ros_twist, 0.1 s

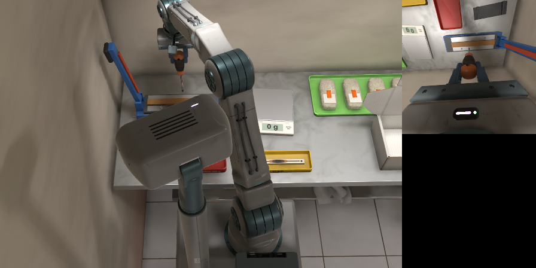R 579 213 1150, 4 -1 -100, -2 100 -1, 31. Base. Camera -448 110 2315, 54 2 -84, 0 -100 -3

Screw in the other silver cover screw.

twist: {linear: {x: -0.033, y: 0.072, z: 0.005}, angular: {x: -0.04, y: -0.05, z: 2.01}}
gripper: {position: 0.022}
cmd_vel: {linear: {x: 0.000, y: 0.000}, angular: {z: 0.00}}
